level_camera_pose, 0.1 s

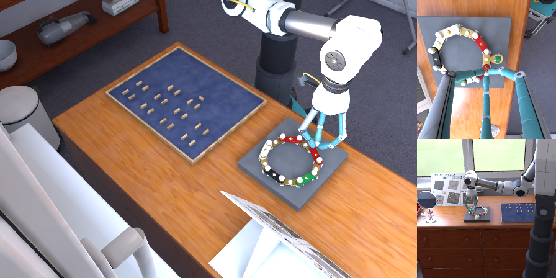R 263 775 610, 1 100 0, 96 -1 28, 9, tips 0 -11 199, 10 5 200, -9 5 199. Base. Camera 837, -2 78 63, 100 3 0
R566694402501600500596499528009t500500500i500500500m500500500 B500500500

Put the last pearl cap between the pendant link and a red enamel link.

R565695403501600500596499528000t500508498i490493496m509495497
